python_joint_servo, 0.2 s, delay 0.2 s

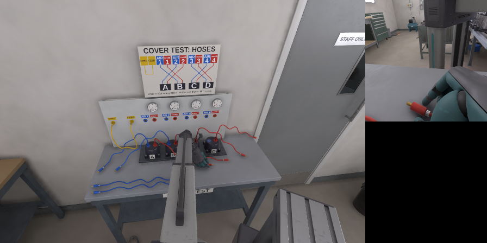R joints 67 75 251 143 113 8, 149 -613 865, -58 -29 -76, -45 90 0, 8, tips 14 28 122, 15 66 123, 6 36 87, -9 31 78, -18 32 70. Torso joints 699. Base. Head -64 35. Camera -9 90 1696, 35 -74 -58, -90 -43 0
arm.servo_j([1.166, 1.306, 0.251, 2.492, 1.973, 0.143])
arm.gripper.move(0.008)
arm.move_thumb(0.014, 0.028, 0.122)
arm.move_index(0.015, 0.066, 0.123)
arm.move_middle(0.006, 0.036, 0.087)
arm.move_ring(-0.009, 0.031, 0.078)
arm.move_little(-0.018, 0.032, 0.070)
torso.move(0.699)
base.move(0.000, 0.000, 0.000)
head.move(-1.123, 0.615)

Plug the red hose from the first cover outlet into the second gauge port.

arm.servo_j([1.170, 1.298, 0.252, 2.492, 1.967, 0.145])
arm.gripper.move(0.001)
arm.move_thumb(0.016, 0.038, 0.120)
arm.move_index(0.016, 0.059, 0.122)
arm.move_middle(0.006, 0.035, 0.086)
arm.move_ring(-0.009, 0.031, 0.077)
arm.move_little(-0.018, 0.033, 0.071)
